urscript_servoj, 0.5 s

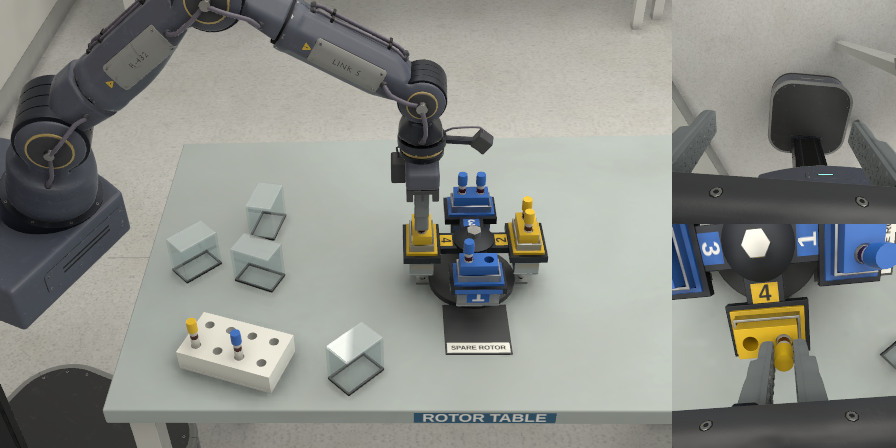R joints 57 34 -14 68 0 60 -2, 266 -699 144, 0 -1 -100, -91 -42 1, 15. L joints -20 15 -4 90 -18 82 19, 434 186 362, 0 0 -100, 0 -100 0, 110. Torso joints 564. Base. Camera -719 -1106 1015, 67 38 -64, 45 -89 -5
servoj([0.9963, 0.5918, -0.2473, 1.1888, 0.0023, 1.0441, -0.0385]) # right
rq_move(221) # right
servoj([-0.3411, 0.2557, -0.0776, 1.5665, -0.3212, 1.4238, 0.3295]) # left
rq_move(0) # left
set_torso([0.564])
set_base([0.000, 0.000, 0.0000])

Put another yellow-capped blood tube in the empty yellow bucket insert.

servoj([0.9971, 0.5947, -0.2470, 1.1836, 0.0030, 1.0485, -0.0387]) # right
rq_move(187) # right
set_base([0.000, 0.000, -0.0003])
